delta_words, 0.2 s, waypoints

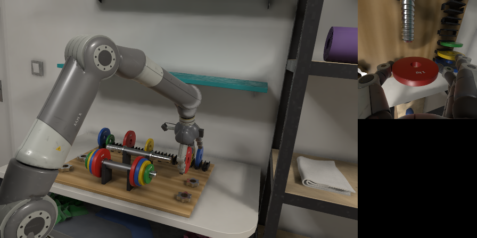R 70 417 1020, 10 95 29, 29 -31 90, 102, tips 0 -68 176, 30 99 175, 0 57 178, -30 99 175. Base. Camera 522, 2 24 97, 100 -9 0

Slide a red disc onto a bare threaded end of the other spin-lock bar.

R left 36 down 4 near 3 tipnear 3 tipleft 1 close 15t500538497i500500500m500450488r500500500 B500500500
